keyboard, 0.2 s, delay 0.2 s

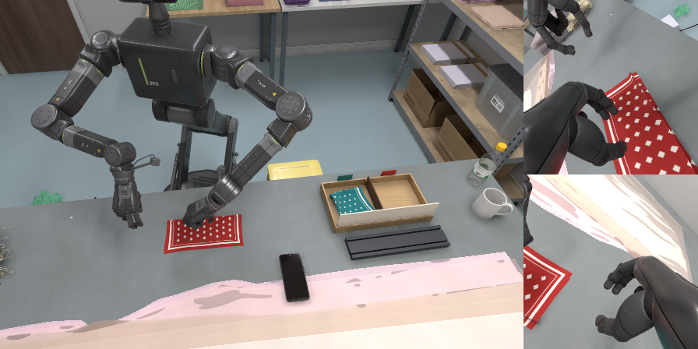R -403 948 598, 0 100 0, 12 0 -99, 40, tips 15 20 124, 24 74 125, 6 74 125, -10 40 66, -21 39 60. L -203 998 610, 0 100 0, 99 0 12, 40, tips 15 -19 125, 24 -74 126, 6 -74 125, -10 -40 66, -21 -39 59. Base. Camera 1081, 0 77 64, 100 -1 0

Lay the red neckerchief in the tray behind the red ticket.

L> f23
